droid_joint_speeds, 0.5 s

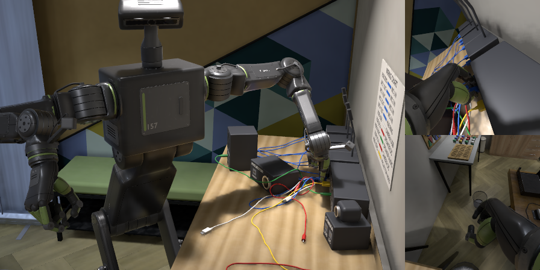R joints 114 95 -102 125 -108 72 -82, 422 -392 290, 29 46 -84, 60 -77 -22, 8, tips 18 31 106, 18 64 108, 6 44 74, -10 40 66, -21 39 60. L joints 78 95 -118 108 -125 90 -17, 186 597 48, -1 14 -99, 72 -68 -10, 8, tips 11 -33 124, 24 -55 126, 7 -58 126, -10 -43 56, -22 -41 51. Torso joints 463. Base. Camera 1278 -610 794, -80 50 -35, 53 85 0

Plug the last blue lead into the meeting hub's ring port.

[0.00, 0.00, 0.00, 0.00, 0.00, 0.00, 0.00, 0.92, 0.000, 0.000, 0.000, 0.000, 0.000, 0.000, 0.000, 0.000, 0.000, 0.000, 0.000, 0.000, 0.000, 0.000, 0.000, 0.02, 0.16, 0.06, 0.03, 0.04, -0.17, -0.11, 1.00, 0.005, 0.000, 0.000, 0.000, 0.000, 0.000, 0.000, 0.000, 0.000, 0.000, 0.000, 0.000, 0.000, 0.000, 0.000, 0.000, 0.000, 0.000, 0.000]
